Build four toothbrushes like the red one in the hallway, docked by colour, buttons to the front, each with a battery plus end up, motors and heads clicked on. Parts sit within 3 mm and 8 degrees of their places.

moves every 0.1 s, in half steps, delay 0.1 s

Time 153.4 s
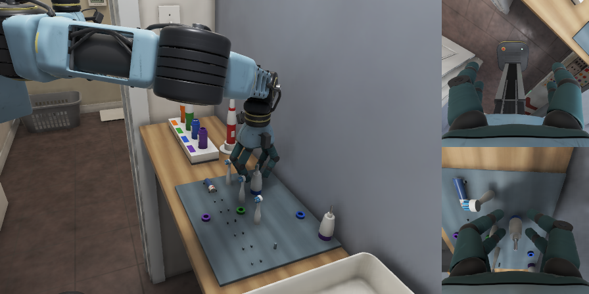C529 R520609413500600500591500542035t519475631i519525631m481525631r481475631e489528348 L411555442500600500583500444112t519566631i519434631m481434631r481566631e357511495

Rm500480493r500520493
Rm500481492r500519492
Rm500481492r500519492
Rm500481492r500519492
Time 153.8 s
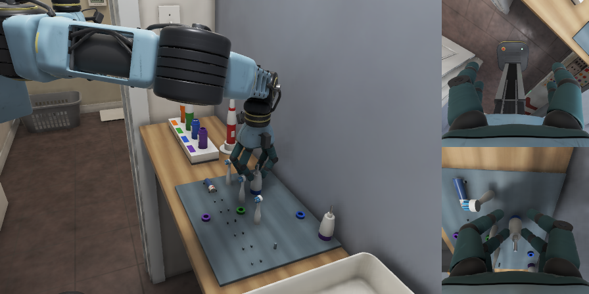C529 R520609413500600500591500542035t519475631i519525631m481516630r481484630e489528348 L411555442500600500583500444112t519566631i519434631m481434631r481566631e357511495

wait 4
R498470500
R496442502500496500500
R487422515500474500500
R475420532500448500500
R461428555500426500500e510482529 Le502500498
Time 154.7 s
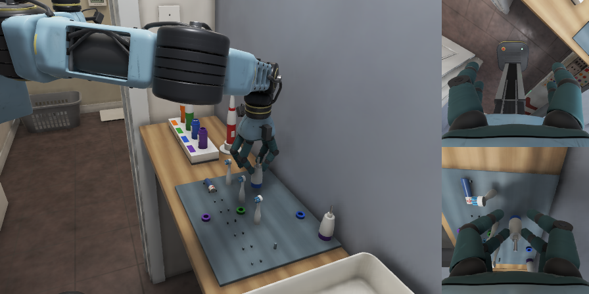C529 R520601414500600500588500548035t519475631i519525631m481516630r481484630e488527347 L411555442500600500583500444112t519566631i519434631m481434631r481566631e357511495

R450440572498416502500
R439448581498412502500
R433454587498412502500
R426458590500410502500
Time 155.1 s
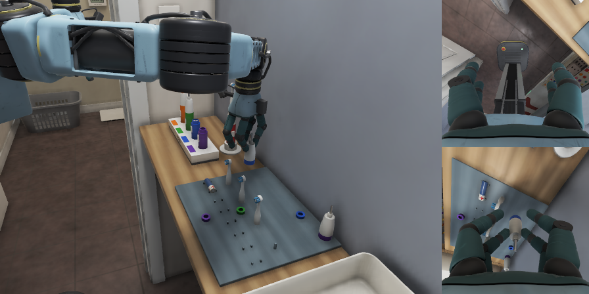C529 R512592425500600499558501581035t519475631i519525631m481516630r481484630e490524354 L411555442500600500583500444112t519566631i519434631m481434631r481566631e357511495

R424460592502410502500e512482577
R420464592502410502500e508476577
R418466594502412500500e505478587
R418468594502412500500
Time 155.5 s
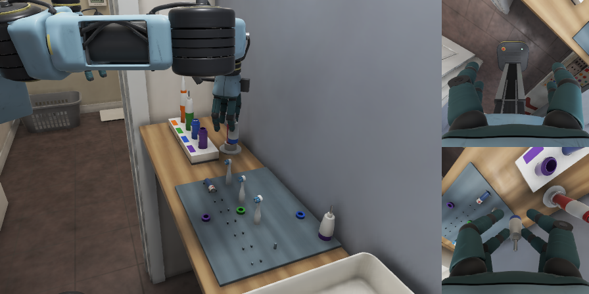C529 R500586440499600499513501599035t519475631i519525631m481516630r481484630e492521366 L411555442500600500583500444112t519566631i519434631m481434631r481566631e357511495

R418470596502412500500
R418476594502410500500
R418480592502410500500
R425492586502410500500
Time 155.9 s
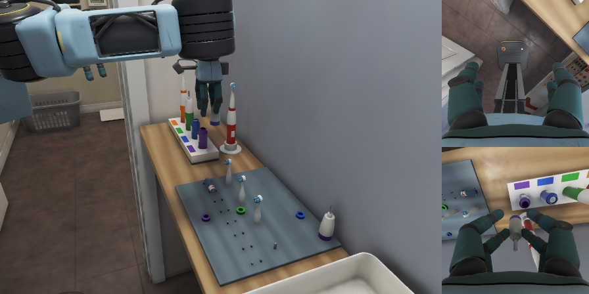C529 R488582455500600499465501594035t519475631i519525631m481516630r481484630e491519381 L411555442500600500583500444112t519566631i519434631m481434631r481566631e357511495

R436502577502414500500e481500581
R451520556502430498500e483502563
R469532536502448498500
R485530517502468500500
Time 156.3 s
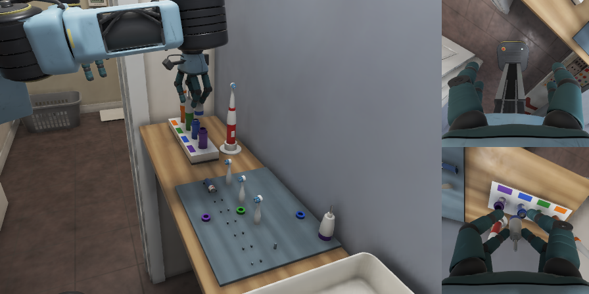C529 R478583466500600500428501569035t519475631i519525631m481516630r481484630e488519391 L411555442500600500583500444112t519566631i519434631m481434631r481566631e357511494

R492516505502484500500
R496506500
hold
hold
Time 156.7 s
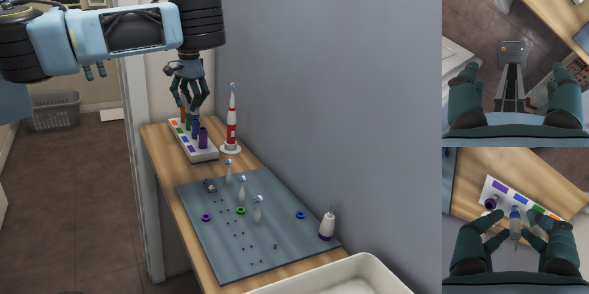C529 R477586468500600500421500562035t519475631i519525631m481516630r481484630e488520392 L411555442500600500583500444112t519566631i519434631m481434631r481566631e357511494

R498506498
R500512498502500498500
R500516498
R498518498
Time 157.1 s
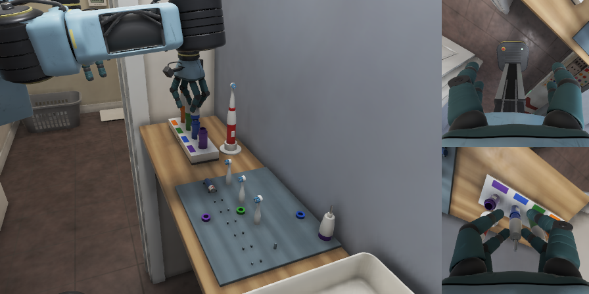C529 R477587468501600501421500562035t519475631i519525631m481516630r481484630e488520392 L411555442500600500583500444112t519566631i519434631m481434631r481566631e357511494

R496518498
R496516498
hold
hold
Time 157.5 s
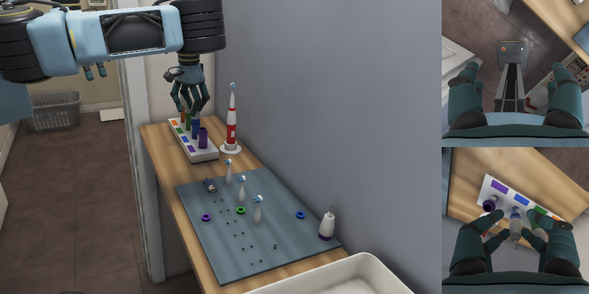C529 R477590468501600501421500562035t519475631i519525631m481516630r481484630e488522392 L411555442500600500583500444112t519566631i519434631m481434631r481566631e357511494

hold
R498500500
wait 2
R496508500
R496516498
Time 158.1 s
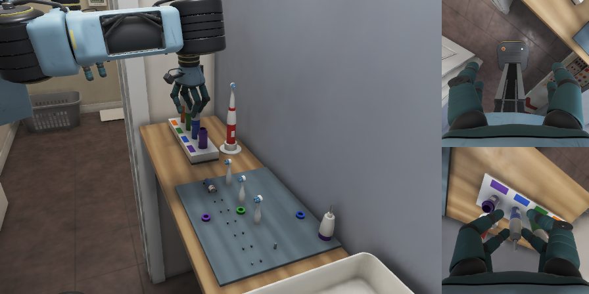C529 R477591468501600501421500562035t519475631i519525631m481516630r481484630e488522392 L411555442500600500583500444112t519566631i519434631m481434631r481566631e357511494

R498526498
R498534498
R500538498
R500540500
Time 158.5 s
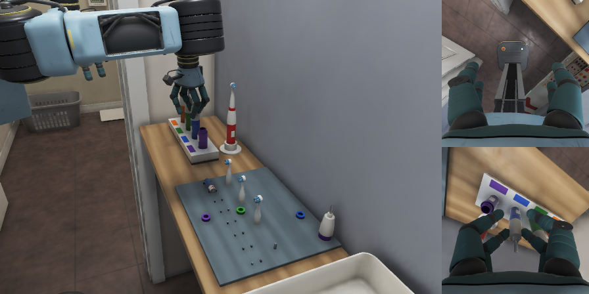C529 R477592468502600503421500562035t519475631i519525631m481516629r481484629e488523392 L411555442500600500583500444112t519566631i519434631m481434631r481566631e357511495

R500540498
R500536498
R502526496
R502512496
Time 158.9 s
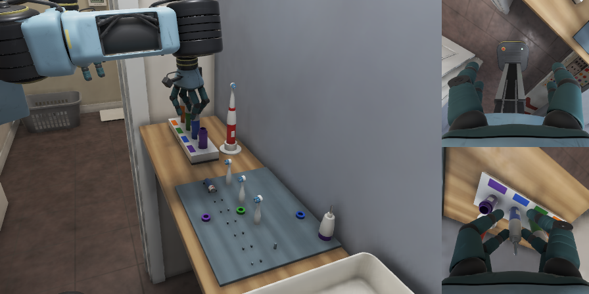C529 R477592468503600504421500562035t519475631i519525631m481516628r481483628e488523392 L411555441500600500583500444112t519566631i519434631m481434631r481566631e357511495

R502498498
R500488498
R498482498
R496478496
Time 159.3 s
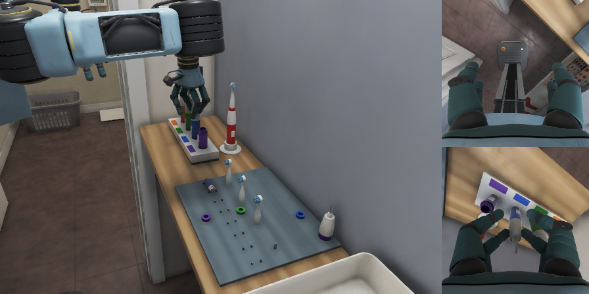C529 R477591468501600502421500562035t519475631i519525631m481517629r481484629e488523392 L412555442500600500583500444112t519566631i519434631m481434631r481566631e357511495

hold
hold
hold
R498496500
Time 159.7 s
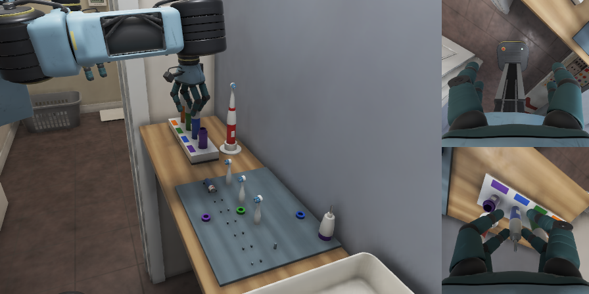C529 R477589467501600502421500562035t519475631i519525631m481517630r481484629e488522392 L411555442500600500583500444112t519566631i519434631m481434631r481566631e357511494

hold
hold
R496504500e497494508
R496510500500500500500e497496508
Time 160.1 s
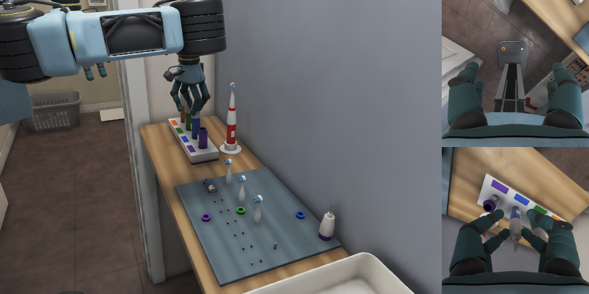C529 R477589467501600501421500562035t519475631i519525631m481517630r481484629e488522392 L411555442500600500583500444112t519566631i519434631m481434631r481566631e357511494

R496512500e497500508
R498512500
hold
hold
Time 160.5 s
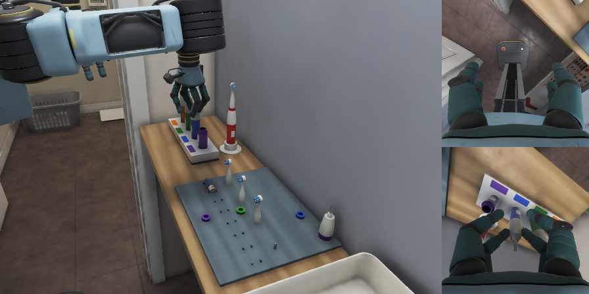C529 R477591468501600501421500562035t519475631i519525631m481517630r481484629e488522392 L411555442500600500583500444112t519566631i519434631m481434631r481566631e357511494

hold
Rm500500499r500499499
Rm500512499r500488499
Rm500511499r500489499
Rm500512499r500488499
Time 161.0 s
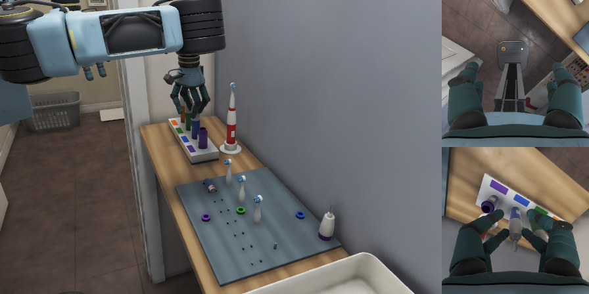C529 R477591468501600501421500562035t519475631i519525631m481522629r481478629e488522392 L411555442500600500583500444112t519566631i519434631m481434631r481566631e357511494

Rm500504501r500496501
Rm500500502r500501502
Rm500497502
hold
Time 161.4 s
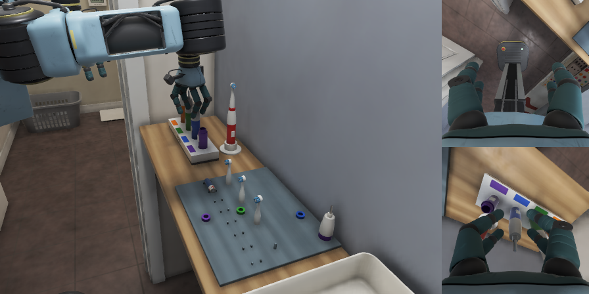C529 R477591468501600501421500562035t519475631i519525631m481528630r481472630e488522392 L411555442500600500583500444112t519566631i519434631m481434631r481566631e357511494

hold
hold
R496474498t500503500i500497500m500496500r500504501
R498446498t500501500i500498499m500499500r500501500
R505412492502504502500t500510497i500484495m500485496r500514496
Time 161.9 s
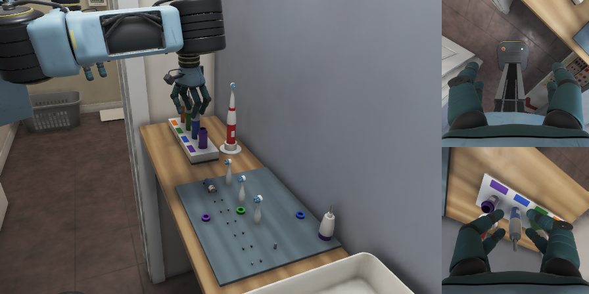C529 R477590468501600501421500562032t519476631i519524631m481524631r481475631e488521392 L411555442500600500583500444112t519566631i519434631m481434631r481566631e357511494

R516398481505508506500t500501500i500498500m500498500r500502500
R540420453509516513500t500511497i500483495m500483495r500517495
R566454427514522521500t500497502i500505502m500504502r500496502e518498397
R582492406514524523500
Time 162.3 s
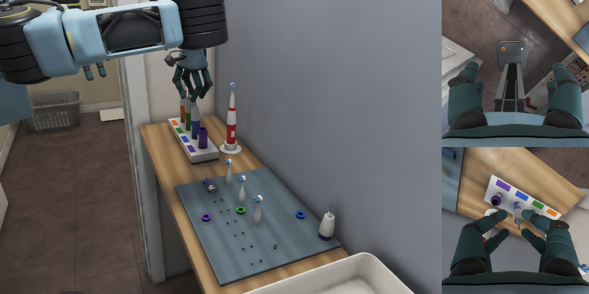C529 R481576464497600505425494566014t519483629i519513629m481514629r481486629e490518382 L411555442500600500583500444112t519566631i519434631m481434631r481566631e357511494

R587518395514524523500t500494502
R585536391511522519500i500505501m500505501
R581544390507520515500
R579548392503518508500
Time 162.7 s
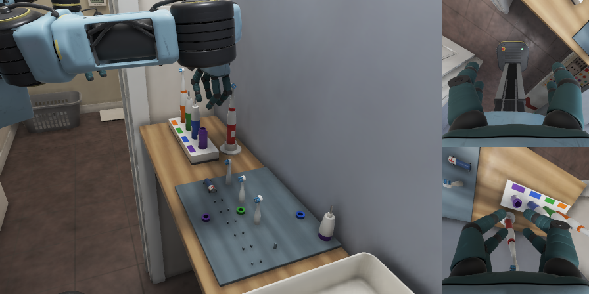C529 R495579448485598514435480574027t519478631i519521631m481521631r481479631e491523363 L412555442500600500583500444112t519566631i519434631m481434631r481566631e357512494

R577550392502518504500
R575552390498518500500
R575552390496516498500
R573552390495516494500
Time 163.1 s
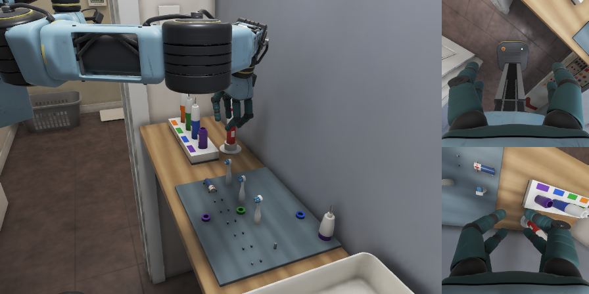C529 R508587431484597516443477579028t519478631i519522631m481522631r481478631e489527350 L411555442500600500583500444112t519566631i519434631m481434631r481566631e357512494

R573552390493514489500
R573552390491514485500
R573550390491514483500
R571550389490514479500
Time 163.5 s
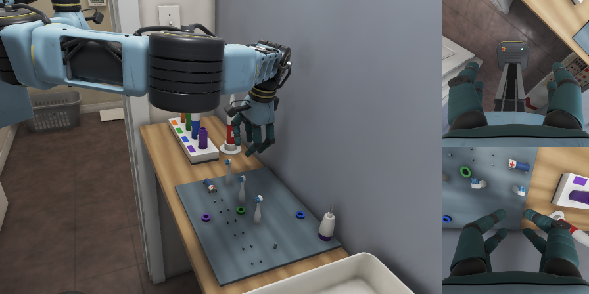C529 R521595414490599514449483584028t519478631i519522631m481522631r481478631e486529341 L411555442500600500583500444112t519566631i519434631m481434631r481566631e357512495

R571550389488514477500
R569550395488514475500
R564550405488514475500
R548550428490512479500
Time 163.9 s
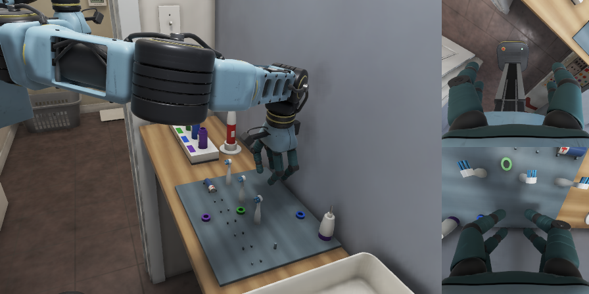C529 R533604397503600509454493589028t519478631i519522631m481522631r481478631e483529335 L411555442500600500583500444112t519566631i519434631m481434631r481566631e357512495

R532550452493508485500
R516536475
R505520488
hold
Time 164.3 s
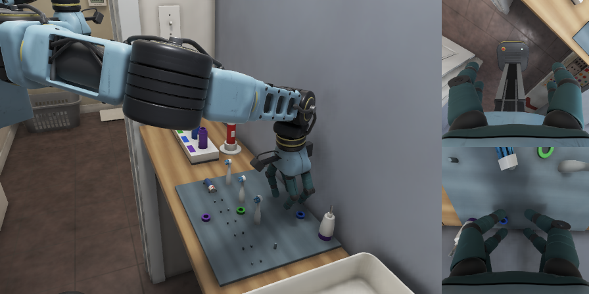C529 R539611390510599505458499591028t519478631i519522631m481522631r481478631e483530335 L411555442500600500583500444112t519566631i519434631m481434631r481566631e357512495

hold
hold
R498512500e507488513 Le502492500
R498524498500502498500
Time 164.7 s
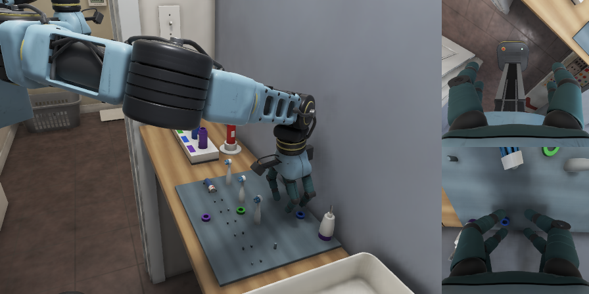C529 R539612389511599505458500591028t519478631i519522631m481522631r481478631e483530335 L411555442500600500583500444112t519566631i519434631m481434631r481566631e357512495

R498532498
R494532498
R488522495
R479510492
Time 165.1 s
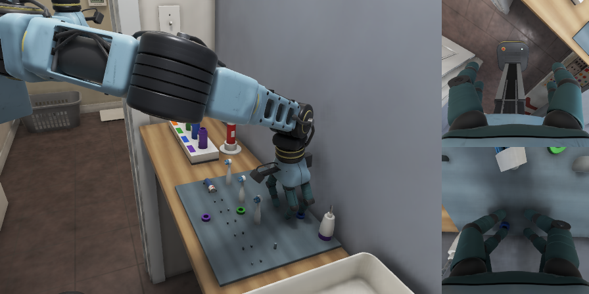C529 R539617389511599505459500591028t519478631i519522631m481522631r481478631e484529337 L412555442500600500583500444112t519566631i519434631m481434631r481566631e357511495

R473502490
R471498488
R477496490
R486492495
